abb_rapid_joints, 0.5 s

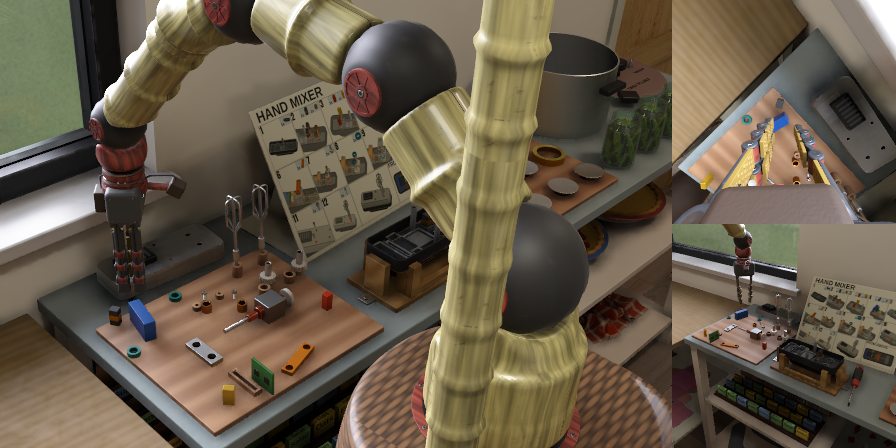R joints 4 51 22 64 0 42 -50, 743 -49 109, -1 0 -100, 72 -70 0, 32. Torso joints 377. Base. Camera -300 695 1038, 53 -64 -55, -75 -66 5
MoveAbsJ [4.0,51.4,22.3,64.3,-0.1,42.0,-49.8], vmax, fine, tool0;
g_MoveTo 32.0;
Set_torso [377.4];
Set_base [0.0,0.0,0.0];

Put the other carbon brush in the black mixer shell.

MoveAbsJ [1.6,56.7,20.7,59.2,0.4,43.1,-45.0], vmax, fine, tool0;
Set_base [0.1,-0.1,0.0];
